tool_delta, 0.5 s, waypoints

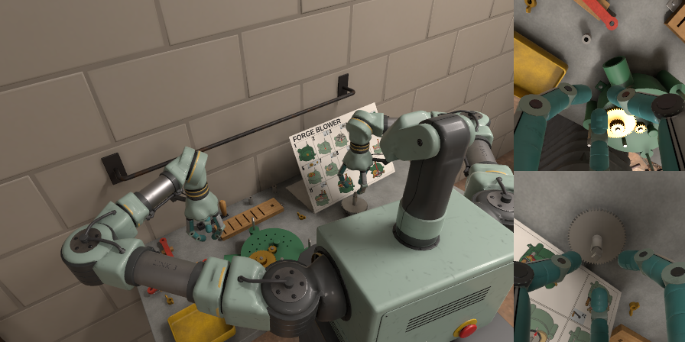R 272 754 899, 0 100 0, -75 0 -66, 42, tips 0 -28 146, 25 15 147, -25 14 147. L -203 677 646, 0 100 1, -11 -1 99, 19, tips 0 17 146, 15 -9 147, -15 -9 146. Base. Camera 876, -6 59 81, 100 10 0

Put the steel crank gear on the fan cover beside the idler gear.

R500497512501500501499t500501500i500500500m500500500 L500500500501500501501t500500500i499500499m500500500 B500500500
